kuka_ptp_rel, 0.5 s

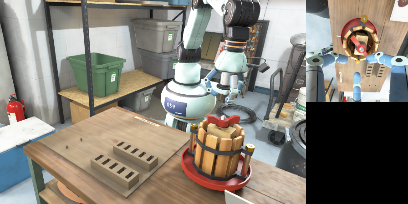R joints -41 34 68 -4 74 67, 453 386 288, 1 -1 -100, 91 -42 2, 46, tips 0 -31 133, 27 15 133, -27 16 132. Torso joints 320. Base. Camera 1121 597 549, -74 -54 -39, -61 80 4

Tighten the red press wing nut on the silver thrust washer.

PTP_REL {A1 -1.27, A2 -16.63, A3 15.74, A4 -0.05, A5 1.00, A6 1.22}
GRIP(46.2)
